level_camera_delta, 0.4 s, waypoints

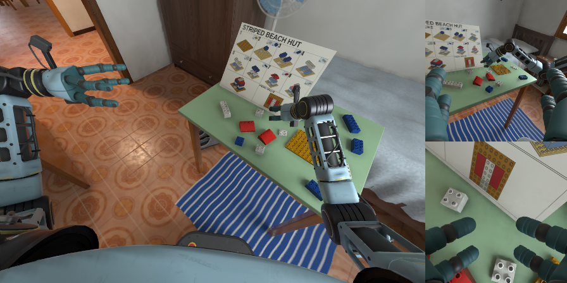R 295 483 482, 1 78 63, 100 0 -1, 38, tips 19 -27 112, 19 27 112, -19 27 112, -19 -27 112. L -233 230 336, 98 13 17, 20 -21 -96, 112, tips 19 66 131, 19 -66 131, -19 -66 131, -19 66 131. Base. Camera 1260, 0 81 58, 100 0 0

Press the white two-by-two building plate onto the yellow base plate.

R497500484504443502499i500500500m500500500r500500500 L500500500500500500500 B500500500
